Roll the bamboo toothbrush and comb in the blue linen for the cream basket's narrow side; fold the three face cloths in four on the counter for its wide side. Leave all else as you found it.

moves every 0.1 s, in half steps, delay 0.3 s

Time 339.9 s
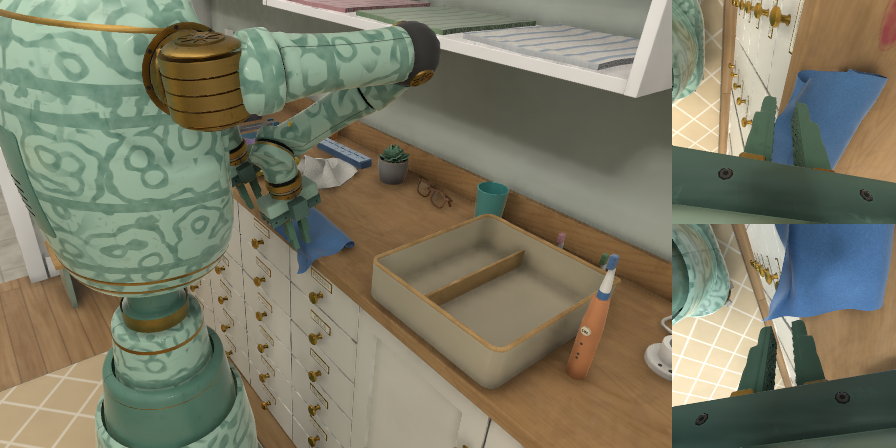C530 R491640472518598513580478556016e535542447 L463640515525595518578469555016e433570573

L502494501
hold
hold
hold
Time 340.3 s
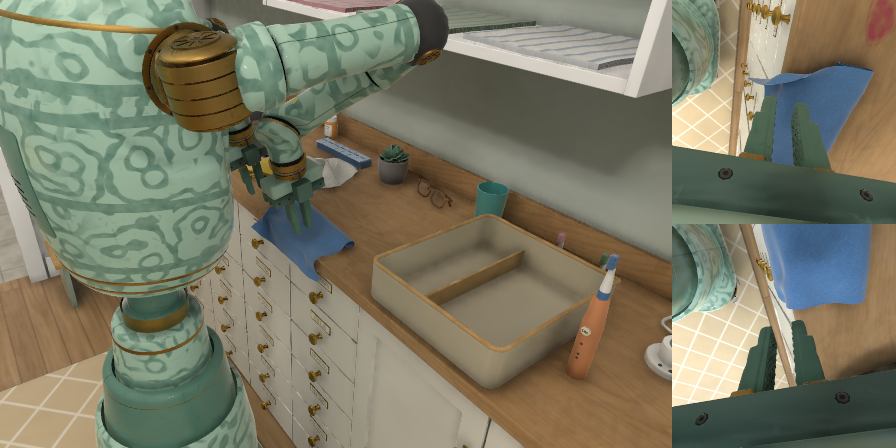C530 R492634473516598511580481557016e535535445 L464634516520597514580475555016e433564575

hold
hold
hold
hold
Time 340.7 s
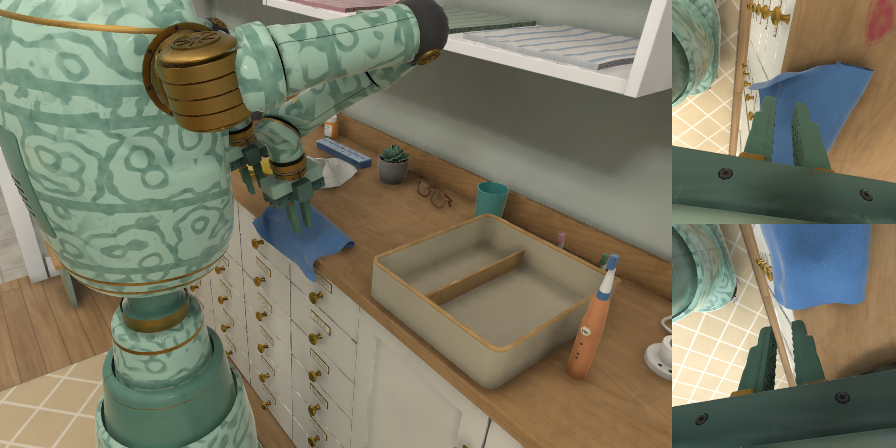C530 R492634473516598511580481557016e535535445 L464634516520597515580475555016e433564574

hold
hold
hold
hold
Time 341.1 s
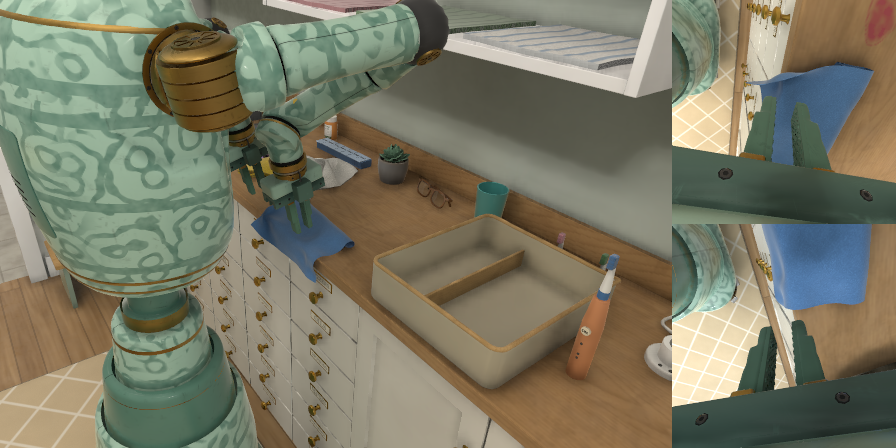C530 R492634473516598511580481557016e535536445 L464634516520597515580475555016e433564574

hold
hold
hold
hold
